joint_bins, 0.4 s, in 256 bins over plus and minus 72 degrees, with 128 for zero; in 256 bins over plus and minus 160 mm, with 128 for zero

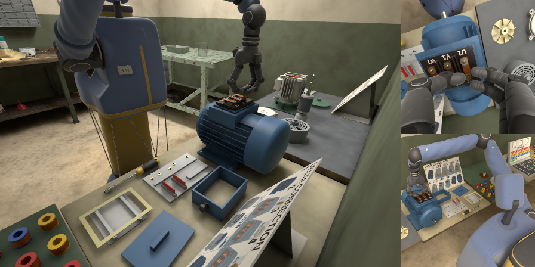R joints 127 -1 -108 91 -71 36 105, 681 218 273, 0 0 -100, 22 98 0, 9, tips 0 -17 158, 15 15 160, -15 15 160. Torso joints 505. Camera 1155 -418 534, -65 57 -51, 65 76 2

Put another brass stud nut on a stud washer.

134 134 126 135 131 132 126 27 128 126 128 128 131 128 128 131 127 129
